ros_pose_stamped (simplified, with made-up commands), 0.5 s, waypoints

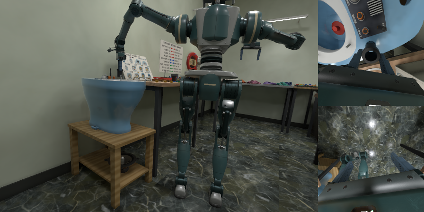R 347 -297 1023, -1 0 -100, 0 -100 0, 110. L 64 688 890, -1 0 -100, 78 62 0, 50. Base. Camera -1113 36 846, 95 25 -18, 27 -96 5
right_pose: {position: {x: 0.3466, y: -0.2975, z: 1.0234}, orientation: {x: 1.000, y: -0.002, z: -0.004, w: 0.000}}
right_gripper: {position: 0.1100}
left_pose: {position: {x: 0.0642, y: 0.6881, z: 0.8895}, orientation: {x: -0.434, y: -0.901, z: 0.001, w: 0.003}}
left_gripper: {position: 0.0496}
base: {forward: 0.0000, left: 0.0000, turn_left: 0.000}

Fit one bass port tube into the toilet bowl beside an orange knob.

right_pose: {position: {x: 0.3466, y: -0.2975, z: 1.0234}, orientation: {x: 1.000, y: -0.001, z: -0.004, w: 0.000}}
left_pose: {position: {x: 0.0645, y: 0.6871, z: 0.8559}, orientation: {x: -0.434, y: -0.901, z: 0.001, w: 0.003}}
left_gripper: {position: 0.0336}
base: {forward: 0.0001, left: 0.0000, turn_left: 0.000}
